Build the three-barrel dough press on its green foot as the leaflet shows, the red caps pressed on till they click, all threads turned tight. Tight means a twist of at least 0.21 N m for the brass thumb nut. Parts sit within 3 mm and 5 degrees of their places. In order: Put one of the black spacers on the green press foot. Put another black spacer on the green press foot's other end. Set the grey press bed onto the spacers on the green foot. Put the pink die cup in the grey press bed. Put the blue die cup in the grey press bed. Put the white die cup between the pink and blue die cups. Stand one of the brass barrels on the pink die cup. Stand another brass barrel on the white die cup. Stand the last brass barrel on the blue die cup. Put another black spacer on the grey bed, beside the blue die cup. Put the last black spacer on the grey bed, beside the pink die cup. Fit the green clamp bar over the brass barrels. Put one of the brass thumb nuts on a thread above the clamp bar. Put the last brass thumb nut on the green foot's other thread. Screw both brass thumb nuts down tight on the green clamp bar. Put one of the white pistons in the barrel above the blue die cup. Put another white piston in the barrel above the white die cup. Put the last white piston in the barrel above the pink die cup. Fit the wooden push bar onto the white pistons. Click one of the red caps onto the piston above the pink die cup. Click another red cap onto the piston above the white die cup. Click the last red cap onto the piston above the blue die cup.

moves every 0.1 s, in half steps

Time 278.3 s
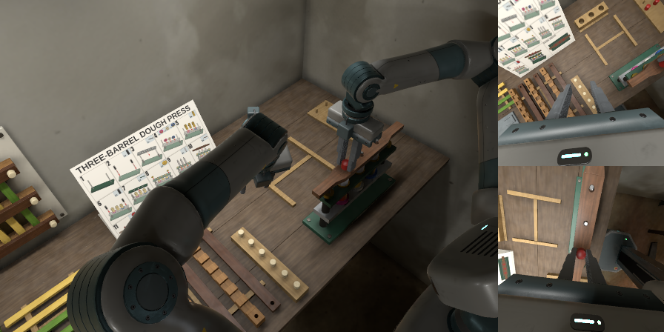C548 R553692415500600500567500426023e635629433 L491675387490593536596500527047e461596288

R500512497
R500512497
R500512497
R500514497
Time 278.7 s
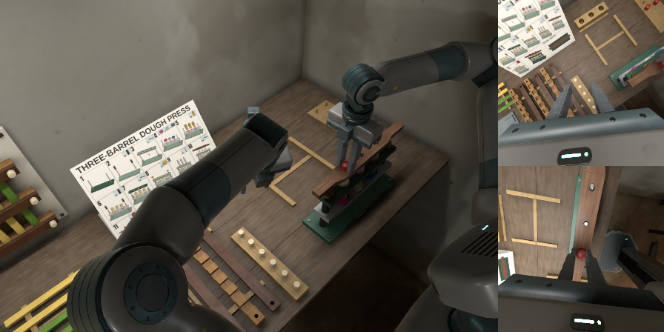C548 R553693415500600500567500426023e636630434 L491675387490593536596500527047e461596288

R500520497
R500524497
R500526497
R502530499
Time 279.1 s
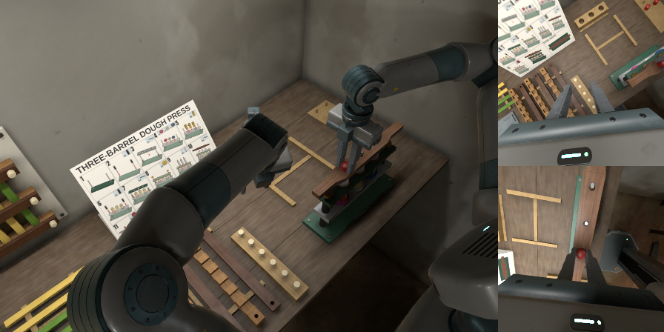C548 R553694415499600500567501426024e635630434 L491675387490593536596500527047e461596288

R502534499
R502534499
R500500500500500500500
R502500499 L500500500
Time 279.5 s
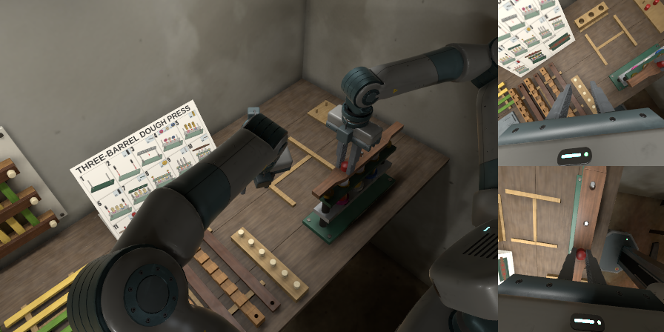C548 R553695415500600500567500426023e635631434 L491675387490593536596500527047e461596288

hold
hold
hold
hold
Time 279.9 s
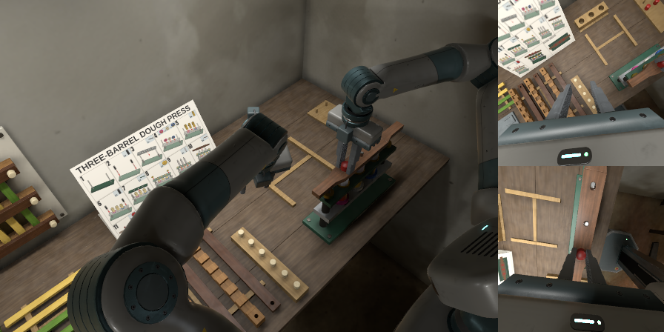C548 R553695415500600500567500426023e636631434 L491675387490593536596500527047e461596288

hold
R500498497
hold
R502496496
R503496497
hold
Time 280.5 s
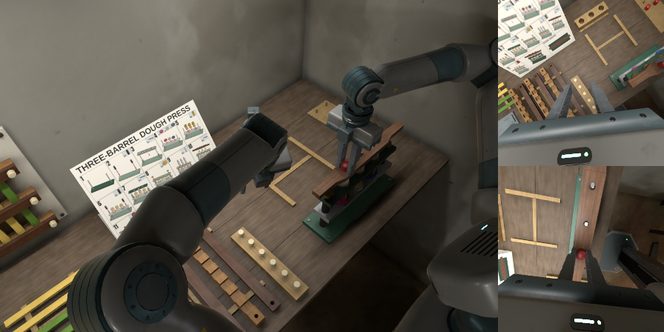C548 R553695415500600500567500426023e636631434 L491676387490593536596500527047e461596288

hold
hold
R500498497502502499519
hold
hold
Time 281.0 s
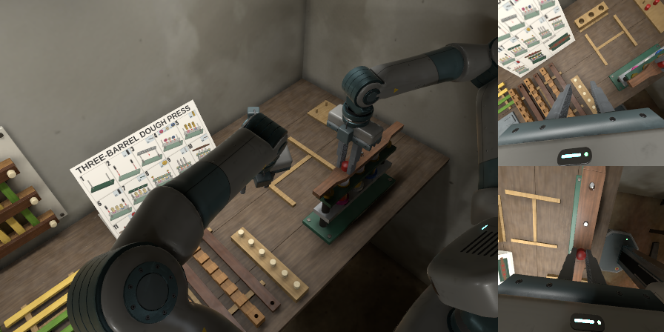C548 R553695415500600500566500425023e636631434 L491675387490593536596500527047e461596288

R500492497
R502470499
R501446502
R504438515
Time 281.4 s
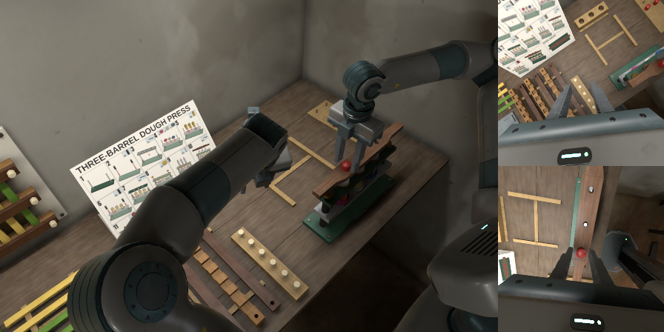C548 R553690415500600500566500425042e636630433 L491675387490593536596500527047e461596288

R507448536
R512474571
R516500604
R521530631e523544515
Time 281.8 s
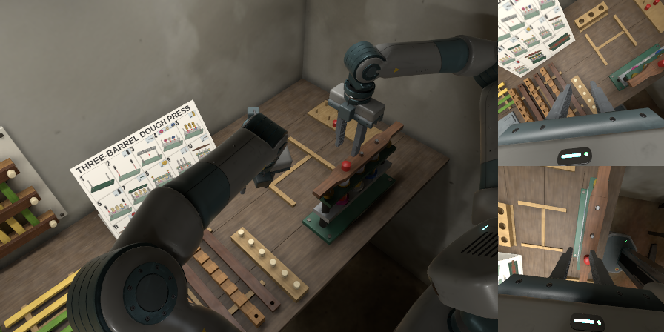C548 R555686427500600500566500425042e638630433 L491675387490593536596500527047e461596288

R526550646e523550518
R527566650e518554519
R525574651e510556521
R525580651e501554520
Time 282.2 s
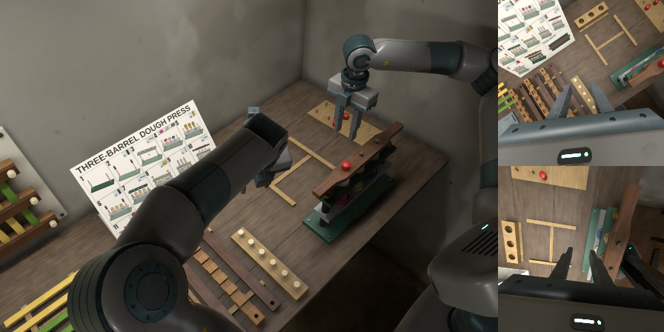C548 R558697451500600499566499425042e642639436 L491675387490593536596500527047e461596288

R524584650e491552521
R525586648e487548519
R525588648
R524588647
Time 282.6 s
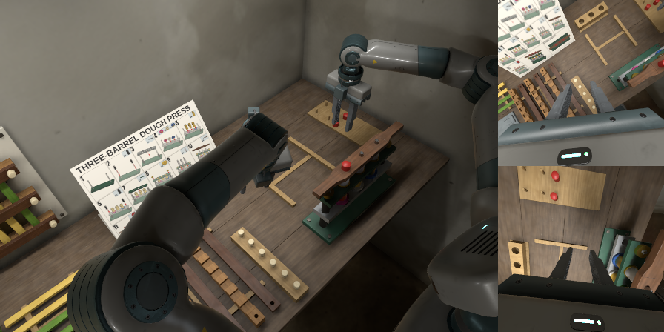C548 R562710475500600499566499425042e640647439 L491675387490593536596500527047e461596288

R524590647
R523590645
R524592644
R523592640
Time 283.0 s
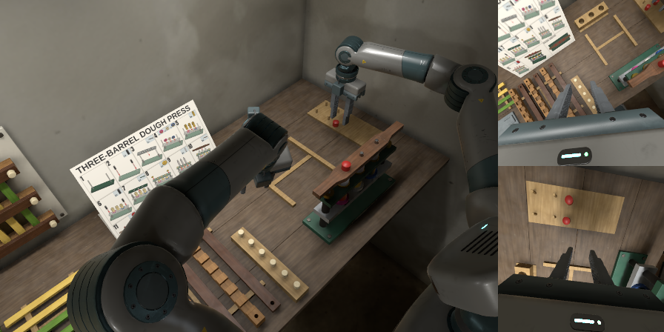C548 R566725498500600499566499425042e632654443 L491676387490593536596500527047e461596288

R521592631
R516584606
R512570579
R507546546
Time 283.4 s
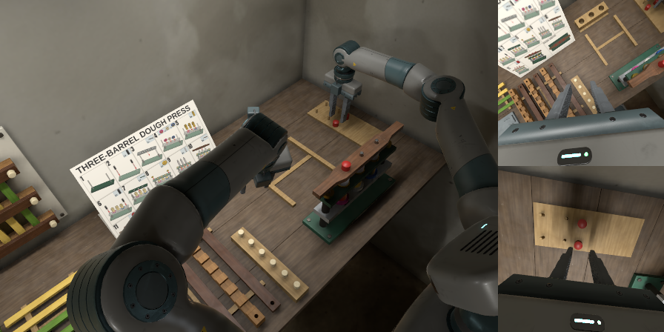C548 R569738515500600499566499425042e619664445 L491676388490593536596500527047e461596288

hold
hold
hold
hold
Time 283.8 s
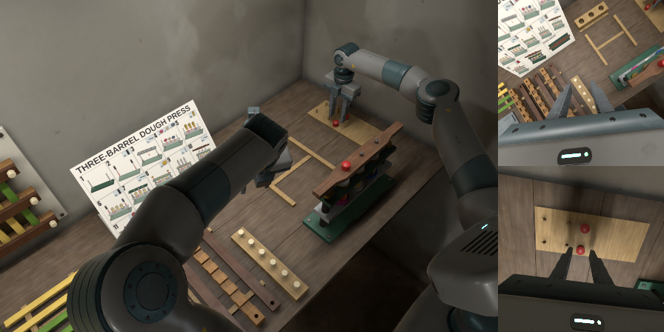C548 R569740517500600500566500425042e616666446 L491675387490593536596500527047e461596288

hold
R499512498
R499528498
R497538497
R497536497
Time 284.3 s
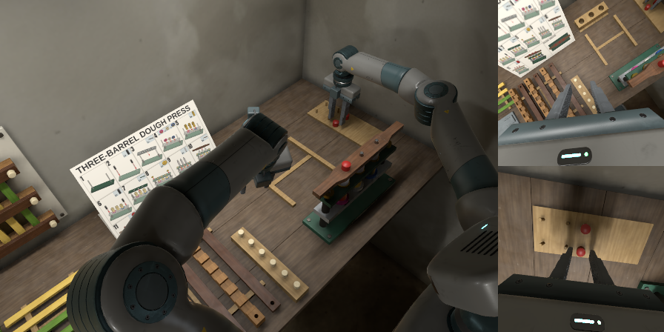C548 R569744517500600500566500425042e616668446 L491675387490593536596500527047e461596288

R497524497
hold
hold
hold
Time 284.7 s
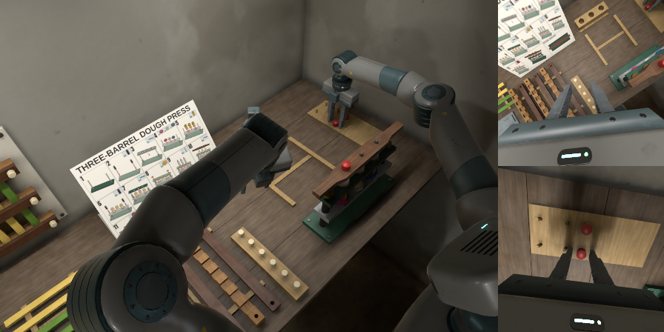C548 R568747517500600500566500425042e615670446 L491676387490593536596500527047e461596288

hold
R500498497500500500460
R500498497500500500460
R500498497500500500463
R500496497
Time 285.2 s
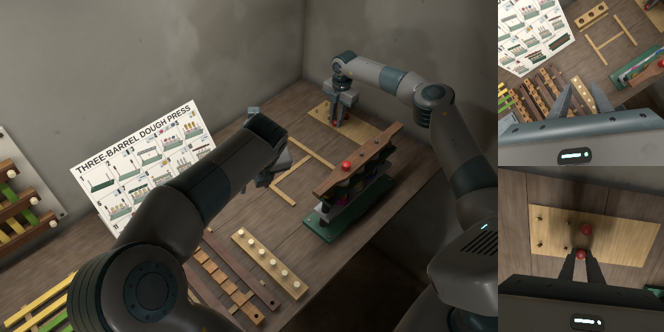C548 R568748517500600500566500425023e615670446 L491675387490593536596500527047e461596288

hold
R500488497
R500464494
R501432492
R500394482500498500500
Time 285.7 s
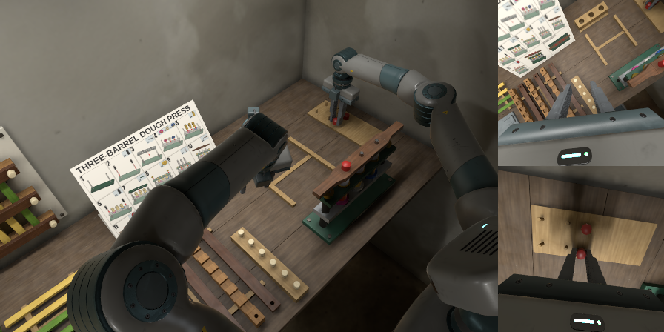C548 R568744517500600500566500425023e616668446 L491676388490593536596500527047e461596288

R500366469
R498352447500496500500e534418487
R499352428500494500500
R498362405499492498500
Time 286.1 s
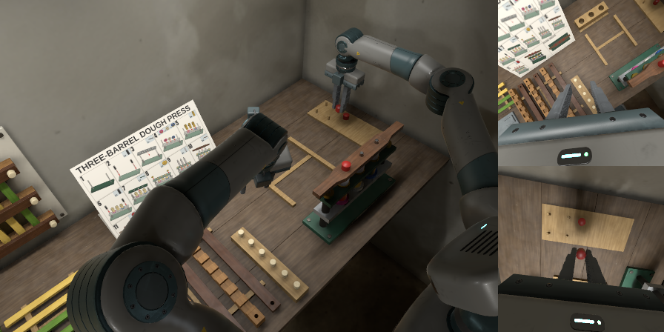C548 R568722511500600501568501427023e622656444 L491676387490593536596500527047e461596288

R499376383499490498500
R498392366497490500500
R496406352497488500500
R497420341497488500500
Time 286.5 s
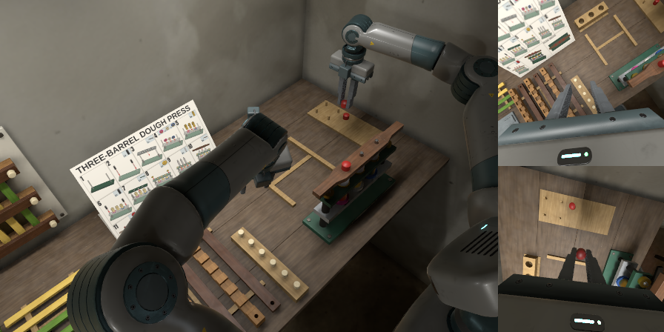C548 R568704492500600501572501430023e636646440 L491676387490593536596500527047e461596288

R496434334497486500500
R495444329497486500500e554476478
R497450328497486500500e543476480
R495456326497486500500e533474480
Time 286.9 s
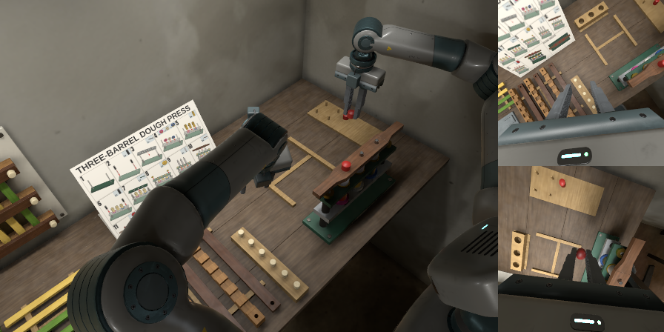C548 R567694466500600502577501436023e646642436 L491675387490593536596500527047e461596288

R495460326497486500500
R495466329497486500500
R496472339497486500500
R496488365
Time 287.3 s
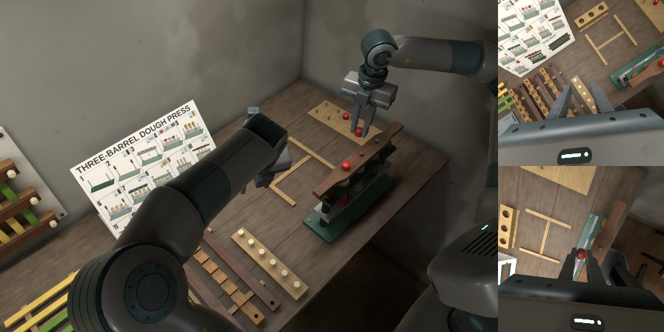C548 R567689440500600502581501442023e650638433 L491676387490593536596500527047e461596288

R496500396496492498500
R497506434
hold
hold
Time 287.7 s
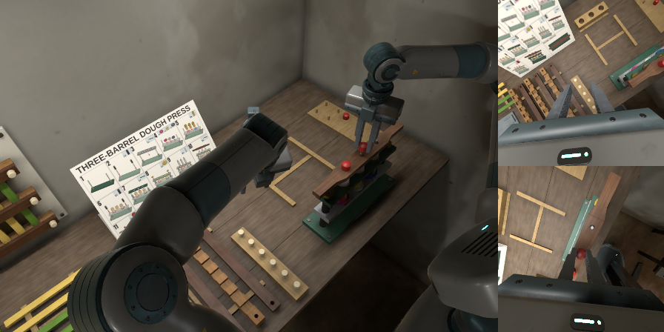C548 R566689427500600500583500445023e649636433 L491676387490593536596500527047e461596288

R499500493
hold
hold
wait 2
R500502497
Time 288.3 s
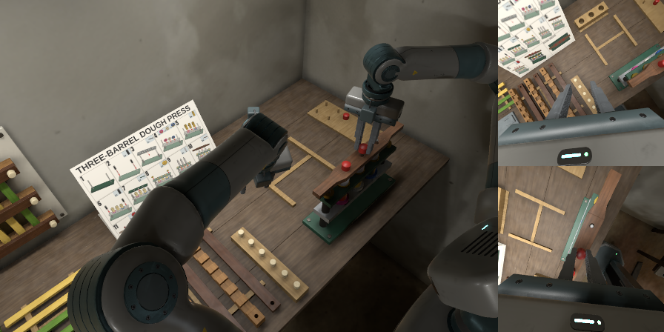C548 R566689427500600500583500445023e649637433 L491676387490593536596500527047e461596288

R499506498
R497510497
R497512497
R499512496
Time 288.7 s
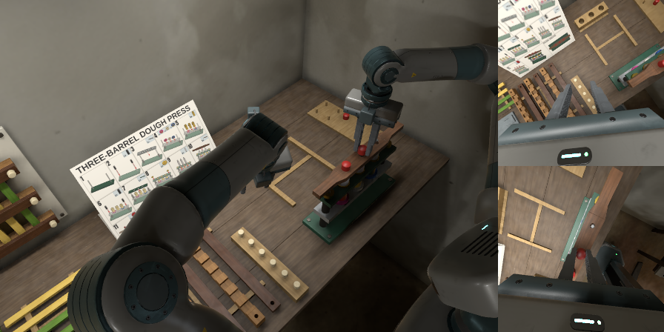C548 R566691427501600500583499445023e649637433 L491676387490593536596500527047e461596288

R500512497
R500512497
R500512497
R500512497e500500500
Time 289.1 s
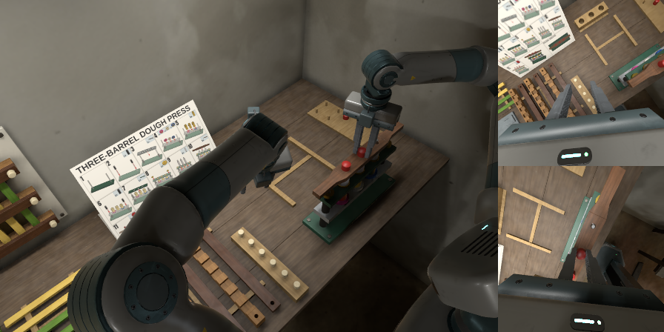C548 R566693427500600500583500445023e649638433 L491676387490593536596500527047e461596288

R500512497
R500512497
R500518497
R500522497
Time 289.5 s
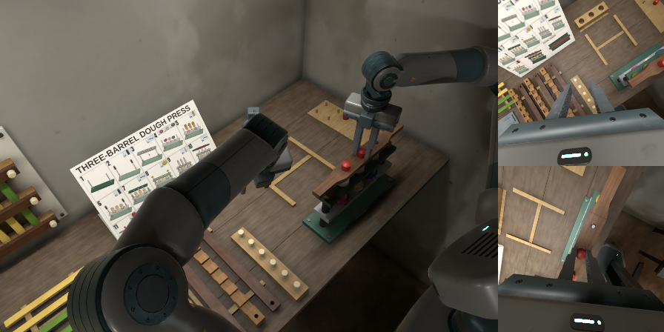C548 R566694427500600500583500445023e650638433 L491675387490593536596500527047e461596288

R500524497
R500528497
R502532499
R502534499500500500500
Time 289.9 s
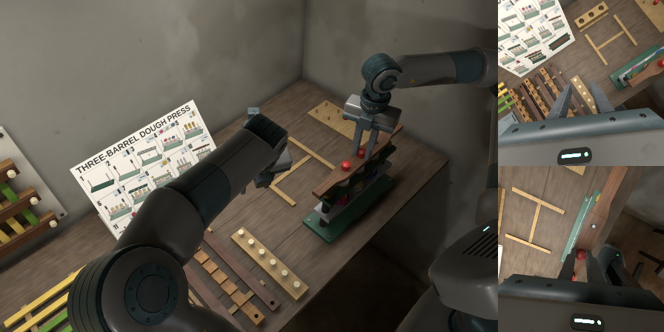C548 R566695426500600500584500445023e650638433 L491676387490593536596500527047e461597288

R502534499
R500500500
hold
R500500500
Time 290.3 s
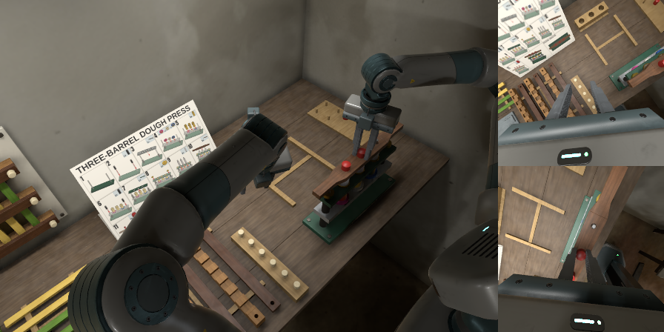C548 R566695427500600500583500445023e650639434 L491676387490593536596500527047e461597288

hold
hold
hold
R500498497
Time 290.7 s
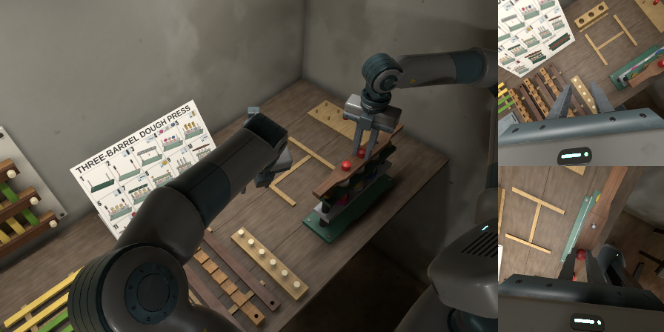C548 R566695426500600500583500445023e650639433 L491675387490593536596500527047e461597288

R500496497
hold
R502496499
hold
hold
